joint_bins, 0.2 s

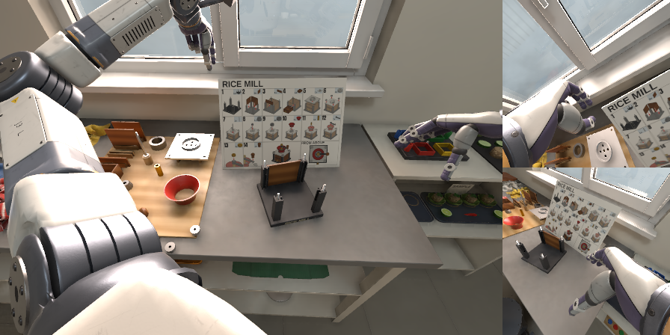R joints 79 4 -39 46 84 -92 -19, 640 21 220, -39 20 -90, 45 89 0, 96, tips 15 -12 123, 21 106 124, 4 106 125, -13 107 122, -28 104 102. L joints -35 100 57 88 67 -81 50, 526 606 322, 12 3 -99, -71 -70 -11, 23, tips 15 -28 124, 24 -65 126, 7 -66 125, -10 -40 66, -21 -39 59. Torso joints 674. Base. Camera 110 56 540, 53 49 -69, 68 -74 0

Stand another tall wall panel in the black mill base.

128 128 128 128 128 128 128 255 128 128 128 128 128 128 128 128 128 128 128 128 128 128 128 140 101 133 105 119 132 75 59 128 128 128 128 128 128 128 128 128 128 128 128 128 128 128 127 128 128 128
